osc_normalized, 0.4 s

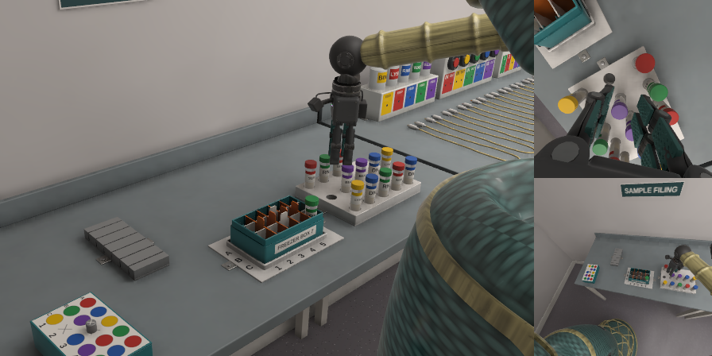R 769 -289 126, 0 0 -100, 85 -53 0, 38. Base. Camera -213 491 669, 77 -46 -44, -50 -87 3

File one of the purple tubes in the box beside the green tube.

[0.002, -0.007, -0.112, 0.000, 0.000, 0.000, 0.31, 0.000, 0.000, 0.000]
